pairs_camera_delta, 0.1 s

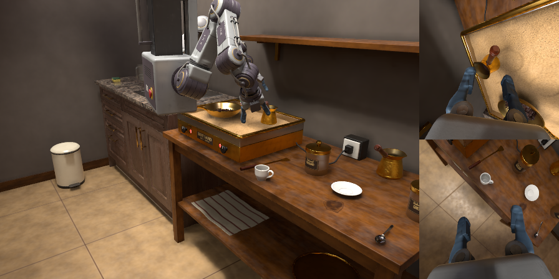R 156 -83 1137, 25 63 74, 95 -31 -5, 72. L 253 -238 1648, 49 73 49, -86 48 15, 46. Base. Camera 658, -1 -94 -35

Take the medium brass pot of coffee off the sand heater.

R: rotation rx=+0.1 ry=+0.0 rz=+0.0 | L: position x=+17 y=+23 z=+29 rotation rx=+6.2 ry=-8.7 rz=-8.0 | base forward=+0 left=+0 turn_left=+0.0
